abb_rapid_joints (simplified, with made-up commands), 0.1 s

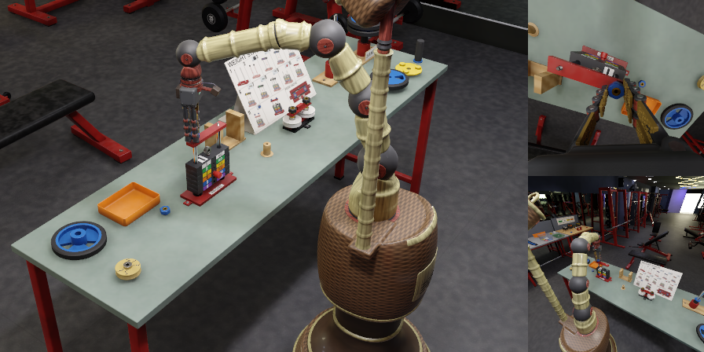R joints -24 13 12 82 0 73 5, 573 248 254, 0 0 -100, -33 95 0, 31. Torso joints 97. Base. Camera -687 1802 1463, 44 -69 -57, -84 -54 1
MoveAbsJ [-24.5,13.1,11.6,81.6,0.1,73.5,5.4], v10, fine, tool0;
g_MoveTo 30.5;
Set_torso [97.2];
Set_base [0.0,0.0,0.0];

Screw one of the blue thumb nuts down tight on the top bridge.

MoveAbsJ [-24.6,12.9,11.8,81.7,-0.1,73.5,33.5], v10, fine, tool0;
g_MoveTo 24.9;
